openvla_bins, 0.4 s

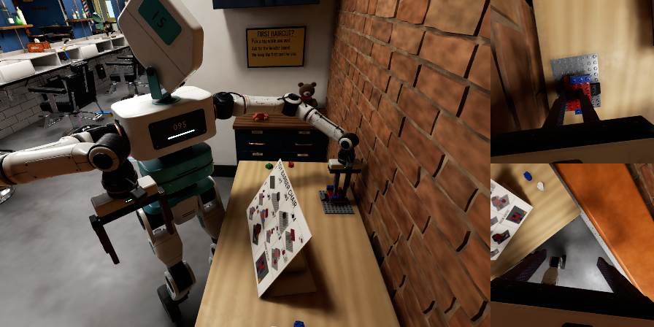R -254 197 654, 5 85 53, -79 36 -50, 128. L 435 131 1203, 5 85 53, -100 1 7, 30. Base. Camera 819, -5 -85 -53

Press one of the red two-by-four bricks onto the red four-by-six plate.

128 128 128 128 128 128 255 128 128 128 128 128 128 1 128 128 128
